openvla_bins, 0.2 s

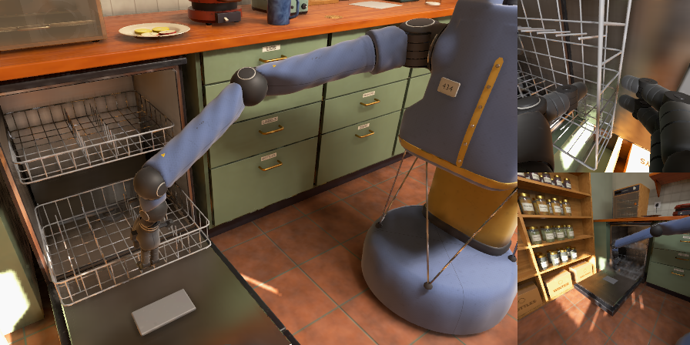R -390 265 1252, -35 62 70, 49 76 -43, 46, tips 0 -35 176, 15 33 178, -15 33 178. Camera 1171, 1 -85 -52

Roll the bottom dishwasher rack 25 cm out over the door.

134 112 107 128 128 128 77 128 128 128 128 128 128 128 128 128
